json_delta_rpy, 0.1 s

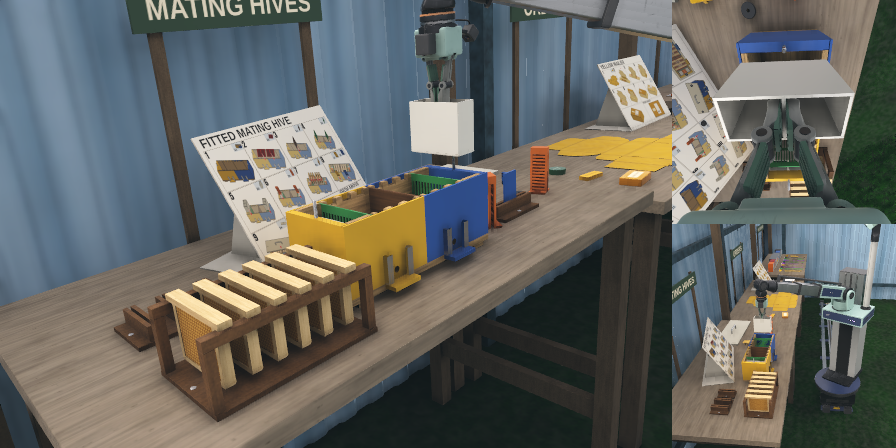R 782 -246 278, 0 0 -100, -48 88 -1, 3. Camera 1206 748 408, -19 -93 -31, -97 23 -10

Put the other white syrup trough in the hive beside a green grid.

{"arm": {"position": {"x": 0.1, "y": 0.1, "z": -3.6}, "grip": 0.00}}
